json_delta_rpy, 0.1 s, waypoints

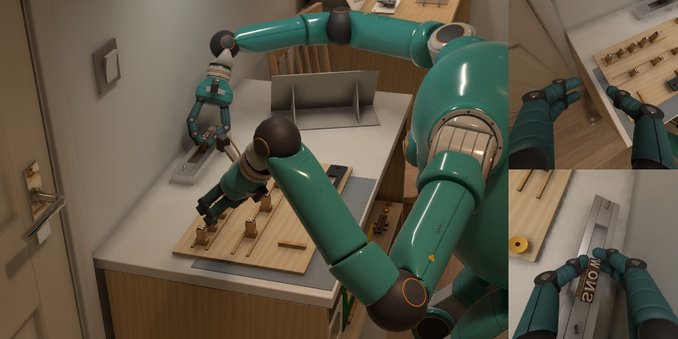R 655 -130 45, 10 61 -79, 95 18 26, 8, tips 0 -15 146, 12 7 145, -12 14 147. L 472 369 180, 50 -36 -79, -58 -81 0, 38, tips 0 28 145, 12 -27 146, -12 -27 146. Base. Camera 119 1546 943, 21 -85 -49, -97 -22 -4

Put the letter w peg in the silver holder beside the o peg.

{"right": {"position": {"x": -0.1, "y": 0.0, "z": -0.3}, "rotation": {"roll": -0.1, "pitch": 0.2, "yaw": 0.0}, "grip": 0.07, "thumb": {"thumb_x": 0.0, "thumb_y": -1.5, "thumb_z": 0.0}, "index": {"index_x": 0.0, "index_y": 0.9, "index_z": 0.0}, "middle": {"middle_x": 0.0, "middle_y": 0.1, "middle_z": 0.0}}, "left": {"position": {"x": 0.1, "y": 0.0, "z": -0.5}, "thumb": {"thumb_x": 0.0, "thumb_y": 0.0, "thumb_z": 0.1}, "index": {"index_x": 0.0, "index_y": 0.0, "index_z": -0.2}, "middle": {"middle_x": 0.0, "middle_y": 0.0, "middle_z": -0.2}}, "base": {"forward": 0.0, "left": 0.8, "turn_left": 0.0}}
